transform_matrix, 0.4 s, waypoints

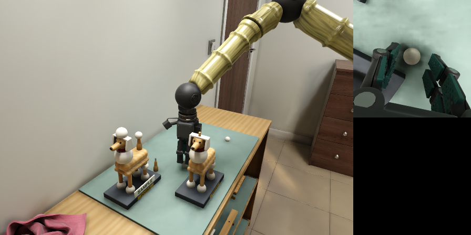R 811 -238 61, -1 0 -100, -23 -97 0, 52. Camera 817 497 549, 4 -91 -42, -100 -5 2
matrix: 0.972 -0.234 -0.008 0.811 -0.234 -0.972 0.001 -0.238 -0.008 0.001 -1.000 0.061; gripper: 0.052

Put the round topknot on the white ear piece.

matrix: 0.972 -0.234 0.004 0.811 -0.234 -0.972 -0.003 -0.237 0.004 0.002 -1.000 0.029
